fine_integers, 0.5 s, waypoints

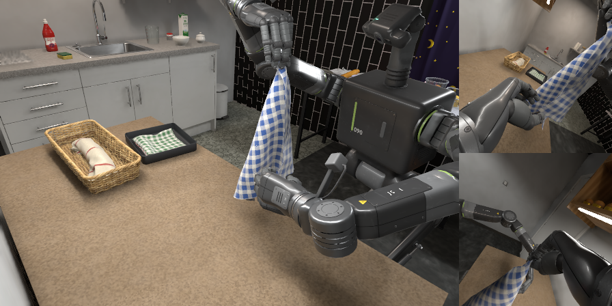R 521 33 461, -10 41 -91, -6 91 42, 0, tips 13 40 125, 21 49 125, 4 49 126, -13 47 122, -28 49 110. L 556 119 222, -65 -67 -36, -69 72 -8, 27, tips 15 -26 125, 21 -68 126, 4 -69 125, -12 -69 121, -28 -71 110. Base. Camera 937 552 603, -42 -76 -50, -88 47 4
52059,3283,46111,1203,-29838,-6472,0,1267,3977,12507,2051,4852,12498,416,4851,12613,-1269,4685,12174,-2766,4887,10960,55635,11852,22158,6929,-18584,5790,2730,1517,-2589,12458,2118,-6786,12562,409,-6851,12503,-1247,-6916,12150,-2797,-7102,10954,0,0,0

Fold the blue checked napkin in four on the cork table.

50637,3284,46053,2992,-29448,-6455,0,1690,5725,11897,1962,3867,12178,466,4269,12315,-1268,4709,12172,-2771,4881,10960,53730,11900,22055,6481,-18272,4964,2718,1526,-2559,12464,2118,-6781,12564,386,-6790,12505,-1250,-6883,12152,-2792,-7060,10953,-2,-11,-1
